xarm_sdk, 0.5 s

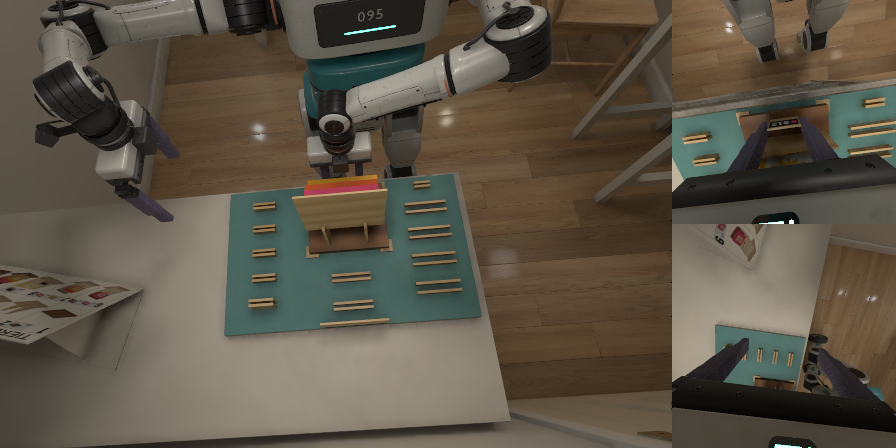R 373 -429 263, 0 0 -100, -100 6 0, 128. L 329 -91 79, 2 0 -100, 6 100 0, 59. Base. Camera 760 -97 888, -38 -3 -93, 12 99 -8
right.set_servo_cartesian([373.3, -429.0, 263.3, 179.7, 0.2, -93.2])
right.set_gripper_position(848)
left.set_servo_cartesian([329.1, -91.5, 78.6, -179.9, 1.4, 176.3])
left.set_gripper_position(392)
base.move(0.0, 0.0, 0.0)

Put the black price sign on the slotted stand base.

right.set_servo_cartesian([373.2, -428.8, 263.4, 179.7, 0.2, -93.2])
left.set_servo_cartesian([328.5, -90.7, 68.3, -180.0, 1.3, 176.3])
left.set_gripper_position(465)
